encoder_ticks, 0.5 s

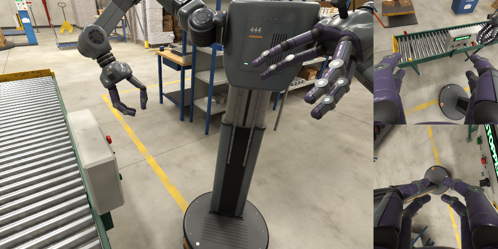R joints 46 136 -79 124 -41 67 -146, 288 -432 1253, 3 51 -86, 44 -78 -45, 26, tips 22 -23 176, 22 22 176, -22 22 176, -22 -22 176. L joints 44 41 -20 126 -97 86 -92, 490 1 1465, 31 -70 -65, -90 -44 5, 151, tips 22 88 176, 22 -88 176, -22 -88 176, -22 88 176. Torso joints 902. Camera 933 -115 1611, -84 -16 -52, -21 98 3
2575,3598,1148,3457,1586,2806,383,26,22,-23,176,22,22,176,-22,22,176,-22,-22,176,2547,2513,1818,3477,946,3030,1000,151,22,88,176,22,-88,176,-22,-88,176,-22,88,176,902

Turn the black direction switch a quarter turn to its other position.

2592,3629,941,3571,1475,2432,409,26,22,-23,176,22,22,176,-22,22,176,-22,-22,176,2546,2513,1818,3479,946,3030,1001,151,22,88,176,22,-88,176,-22,-88,176,-22,88,176,902
